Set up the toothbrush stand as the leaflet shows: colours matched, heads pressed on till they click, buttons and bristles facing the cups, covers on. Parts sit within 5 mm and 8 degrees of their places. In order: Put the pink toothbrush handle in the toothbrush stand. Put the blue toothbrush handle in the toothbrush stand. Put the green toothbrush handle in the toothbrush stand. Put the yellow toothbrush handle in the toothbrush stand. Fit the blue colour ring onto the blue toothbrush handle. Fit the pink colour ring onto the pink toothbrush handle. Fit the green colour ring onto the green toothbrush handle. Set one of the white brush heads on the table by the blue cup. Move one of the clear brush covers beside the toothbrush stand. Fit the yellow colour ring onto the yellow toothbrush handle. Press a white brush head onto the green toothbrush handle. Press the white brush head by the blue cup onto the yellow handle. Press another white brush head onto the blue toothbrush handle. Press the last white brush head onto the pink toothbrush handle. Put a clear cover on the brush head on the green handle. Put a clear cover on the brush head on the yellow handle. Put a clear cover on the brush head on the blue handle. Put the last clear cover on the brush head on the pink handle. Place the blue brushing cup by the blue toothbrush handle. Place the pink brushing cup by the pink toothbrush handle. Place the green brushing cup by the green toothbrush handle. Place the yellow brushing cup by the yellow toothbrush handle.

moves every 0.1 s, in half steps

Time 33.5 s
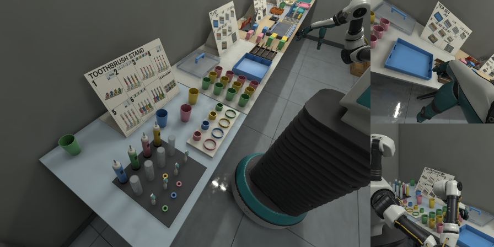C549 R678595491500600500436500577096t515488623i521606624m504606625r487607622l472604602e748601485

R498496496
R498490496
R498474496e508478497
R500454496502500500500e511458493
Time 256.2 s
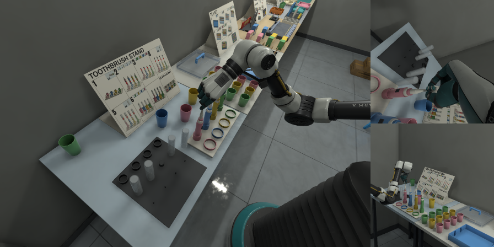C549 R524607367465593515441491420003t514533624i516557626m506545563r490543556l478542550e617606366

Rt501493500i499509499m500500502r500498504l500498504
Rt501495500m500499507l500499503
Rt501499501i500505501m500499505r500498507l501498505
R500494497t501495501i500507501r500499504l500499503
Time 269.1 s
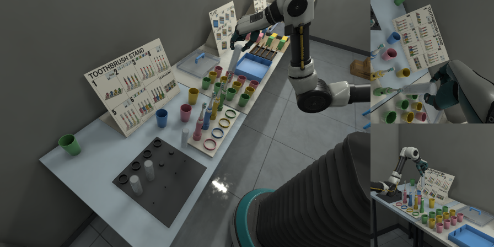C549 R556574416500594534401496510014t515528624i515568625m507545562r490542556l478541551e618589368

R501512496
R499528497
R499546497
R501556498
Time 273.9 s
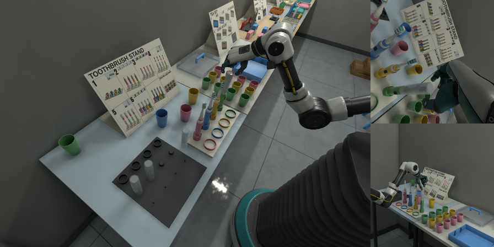C549 R556600416500594534401497510028t515517625i515577625m506543574r490540564l478539557e627606364

R502450497r500500502l501500502
R502460497r500500502
R502474497
hold
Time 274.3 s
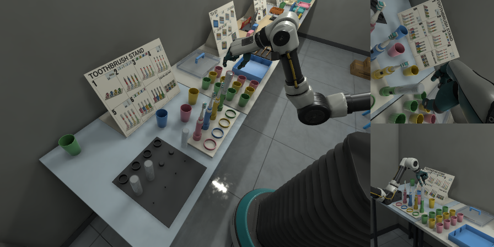C549 R556593416500594534401496510029t515517625i515577625m506544574r490540566l479539559e625602365

hold
hold
B500501502
B501506511
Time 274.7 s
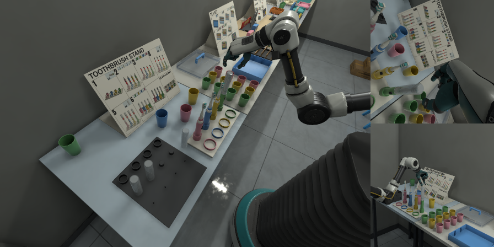C549 R556593416500594534401496510029t515517625i515577625m506544574r490540566l479539559e624602365

B503515526
B504526544
R494496488501500498500 B505534558
R496496489 B506540567
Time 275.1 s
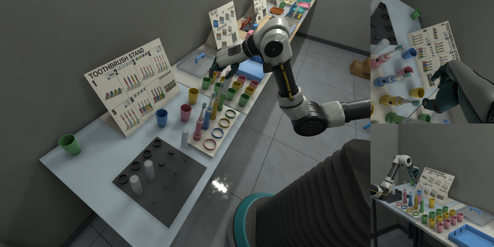C549 R535593389496594534400497497029t515517625i515577625m506544574r490540566l479539559e612601350

B506541569
B506539566
B505534558
B504525544
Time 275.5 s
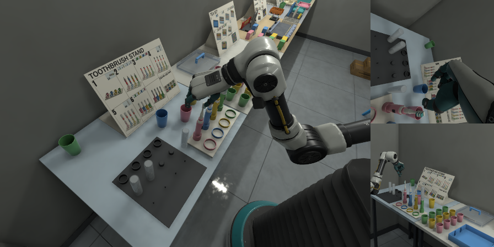C549 R514593349490594533402497479029t515517625i515577625m506544574r490540566l479539559e596601325

B502515527
hold
hold
hold
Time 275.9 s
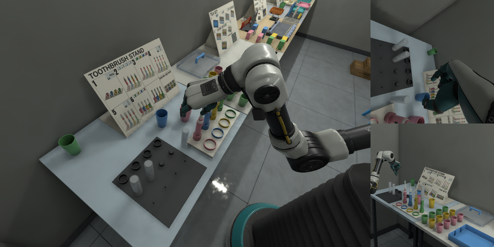C549 R512593343489594533403497476029t515517625i515577625m506544574r490540566l479539559e593601318

hold
hold
hold
hold
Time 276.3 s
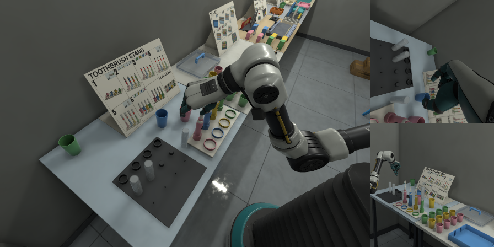C549 R512593343489594533403497476029t515517625i515577625m506544574r490540566l479539559e593601318

hold
hold
R500510507503498500500
R498528514507496502500
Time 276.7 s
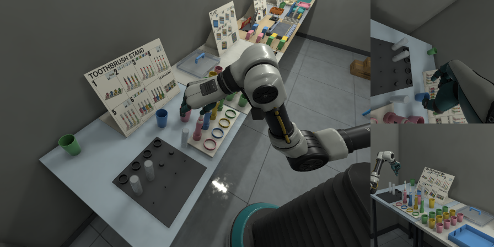C549 R512594344489594533403497475029t515517625i515577625m506544574r490540566l479539559e593602318

R497552527514492502500
R496566535518488504500
R496580542522484503500
R495586544524482505500
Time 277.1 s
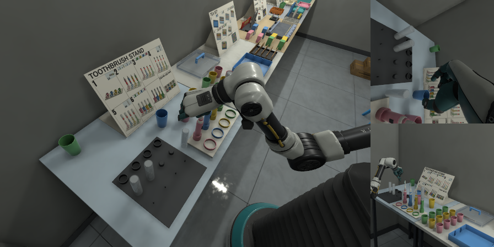C549 R510607351484589543405499467029t515517625i515577625m506544574r490540566l479539559e599609322

R496588538524484505500
R498582531522486506500
R500568520515490504500
R502548509508494504500
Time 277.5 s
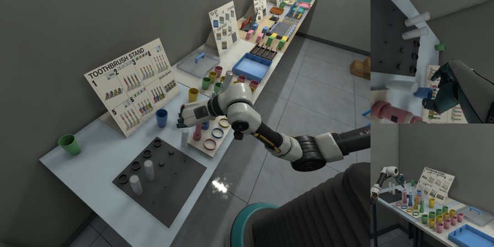C549 R509622358478583552409501460029t515517625i515577625m506544574r490540566l479539559e607617325

R501526502
R502510496501500502500
hold
hold
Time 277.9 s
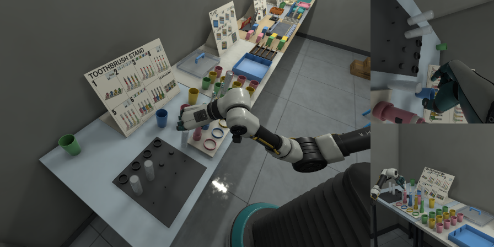C549 R509625358477582552409500459029t515517625i515577625m506544574r490540566l479539559e609618325

hold
hold
hold
R502494499
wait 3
R500518497
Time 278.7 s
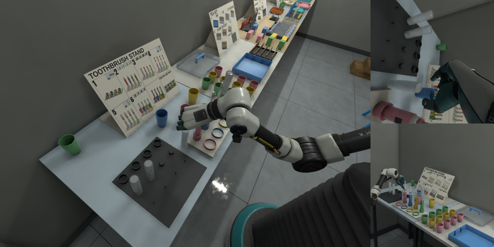C549 R509624358477582552409500459029t515517625i515577625m506544574r490540566l479539559e609618325

R500540497
R502556496
R503548498
R503528498
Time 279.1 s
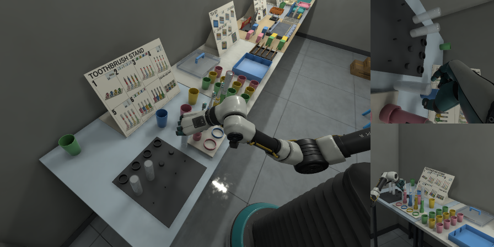C549 R509633357477582552409500459029t515517625i515577625m506544574r490540566l479539559e612620325

R503510498
hold
Rt500506500i500495500
hold
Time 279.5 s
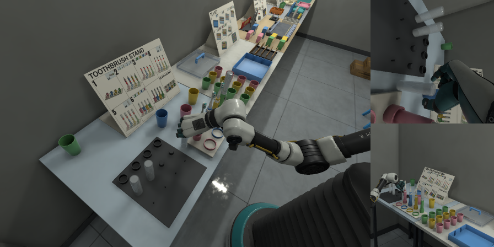C549 R509635357477582552409500459027t515518625i515576625m506544574r490540566l479539559e613621325

Rt500506500i500495500
Rt500505500i500495500
Rt500505500i500495500
Rt500505500i500495500
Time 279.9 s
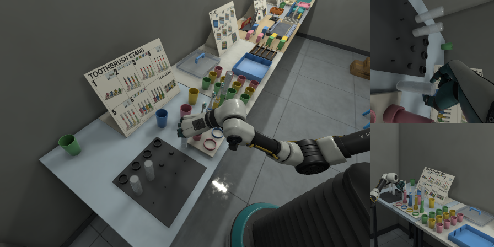C549 R509635357477582552409500459017t515525625i515570626m506544574r490540566l479539559e613621325

Rt500506500i500495500
Rt500503499i500497499
Rt501506498i501493498m500500499r500500499l500500499
Rt501511497i501489497m500500497r500500497l500500497
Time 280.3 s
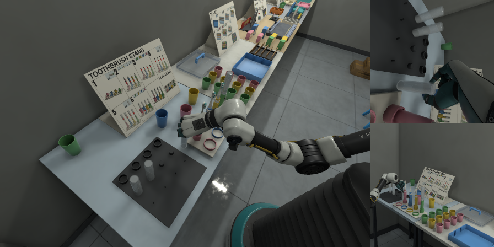C549 R509635357477582552409500459014t515527625i515568625m506544574r490540566l479539559e613621325

Rt501512497i501489497
Rt501512497i501489497m500500497r500500497l501500497
Rm500500497r500500497l501501498
Rm500500497r500500497l501501498
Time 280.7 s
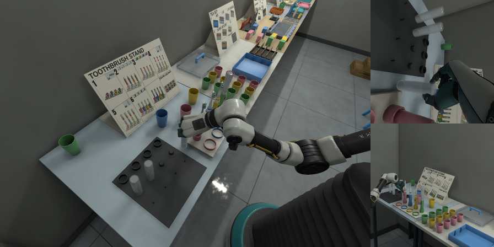C549 R509635357477582552409500459013t515527624i515567625m506544570r490540562l479540555e613621325

Rm500500497r500500497l500500498
hold
R502488499m500500497r500501497l500500498
R502470499
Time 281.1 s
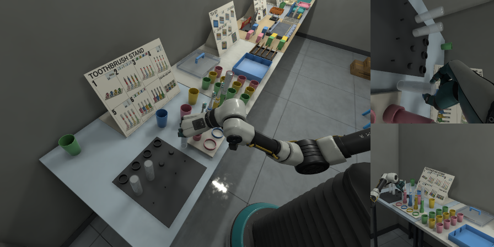C549 R509634357477582552409500459013t515527624i515567625m506544566r490541558l479540553e613621325

R502442499m500500497l500501498
R501416502r499501499
R503394508
R507384517m500501499r499501499l500501499
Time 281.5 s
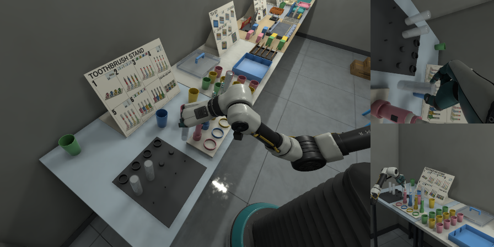C549 R509619359477582552409500459013t515527624i515567625m506544564r490542557l478541551e608617326

R514380532
R520386550
R524394569
R531408582500498500500
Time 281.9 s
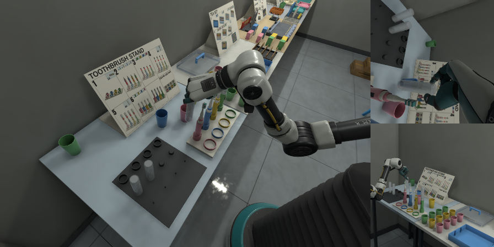C549 R512601367477582552409500459014t515527624i515567625m506545563r490542556l478542551e602610335

R539418590
R549424590498500501500
R561424582
R571424572
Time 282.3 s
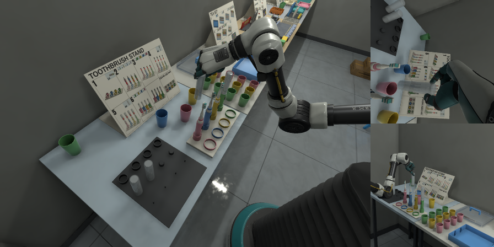C549 R520587384476582552409499459014t515527624i515567625m506545563r490542556l478542551e604603355

R582424561
R591428552
R593436545
R589452539500500500500
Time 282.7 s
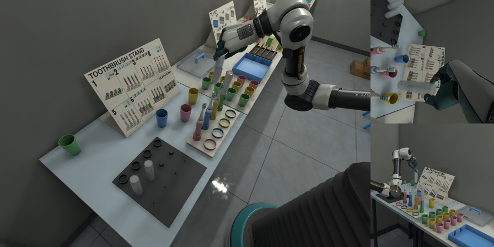C549 R538573396476582552409499459014t515527624i515567625m506545563r490542556l478542551e616595376

R573474531
R547502517
R522518506
R506516498
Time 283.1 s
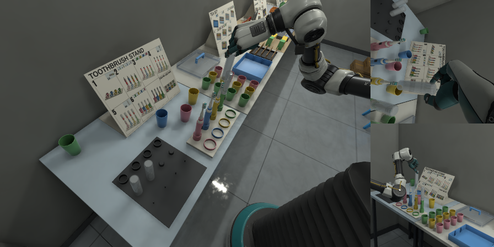C549 R547574400476582552409499459014t515527624i515567625m506545563r490542556l478542551e636587392

hold
hold
hold
hold
hold
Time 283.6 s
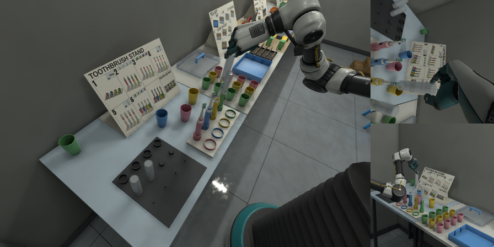C549 R547574399476582552409499459014t515527624i515567625m506545563r490542556l478542551e638586393

R500512497
R499528496
R498546497
R499554498
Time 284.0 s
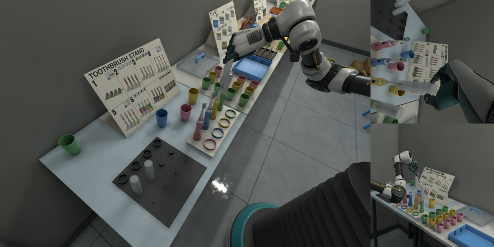C549 R546580399476582552409499459014t515527624i515567625m506545563r490542556l478542551e642586394

R497568500
R497576500
R496570498
R498554497
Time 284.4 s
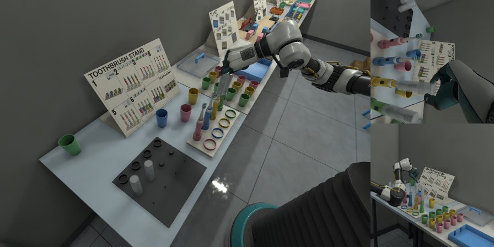C549 R546594400476582552409499459014t515527624i515567625m506545563r490542556l478542551e649587395

R498528497
R500510497
hold
hold
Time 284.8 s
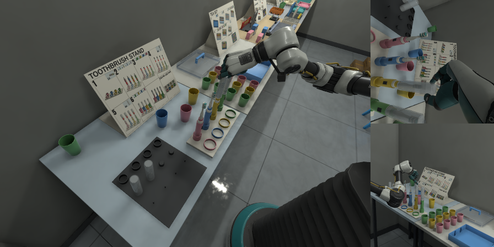C549 R546597400476582552409499459014t515527624i515567625m506545563r490542556l478542551e651588395

hold
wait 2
R498496497
hold
hold
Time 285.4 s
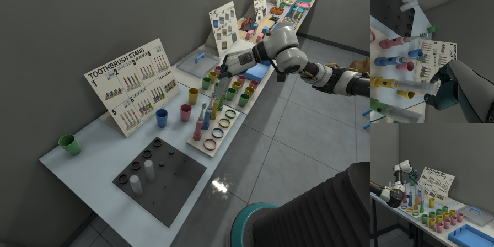C549 R546597400476582552409499459014t515527624i515567625m506545563r490542556l478542551e650589394

hold
R499496496
R499498496
R499502496
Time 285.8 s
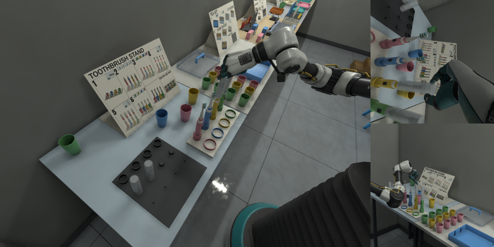C549 R546597400476582552409499459014t515527624i515567625m506545563r490542556l478542551e650590394

R500506497
R500508497
R500510497
R500510497
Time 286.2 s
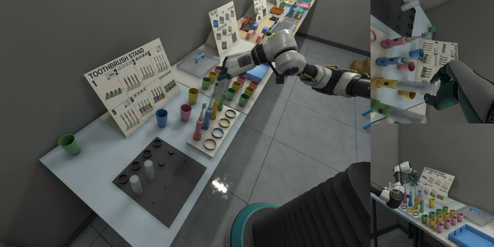C549 R546599400476582552409499459014t515527624i515567625m506545563r490542556l478542551e650591393

R500510497
R500510497
R500510497
R499510496
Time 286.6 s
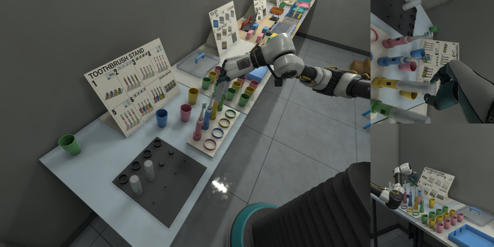C549 R546601400476582552409499459014t515527624i515567625m506545563r490542556l478542551e651591393

R499510496
R500510497
R500506497
hold
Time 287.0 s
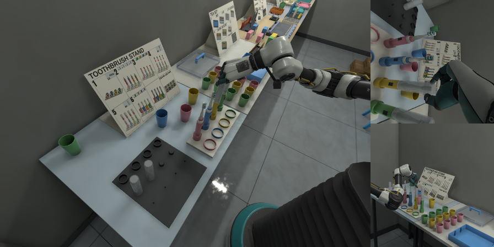C549 R546604399476582552409499459014t515527624i515567625m506545563r490542556l478542551e652593392

R500498497t500512497r500501499
hold
hold
Rt500508498i501492499
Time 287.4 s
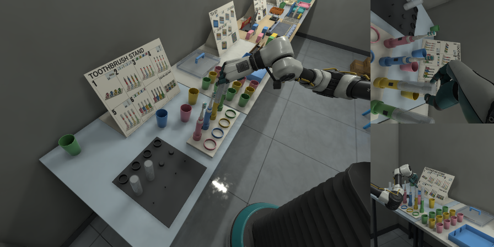C549 R546604399476582552409499459014t514527624i515567625m506545563r490543556l478542550e652593392

Rt500502500i500498500
Rt500499500i500501500
Rt500496500i500503500
Rt500494500i500505500m500500501r500499501l500500501
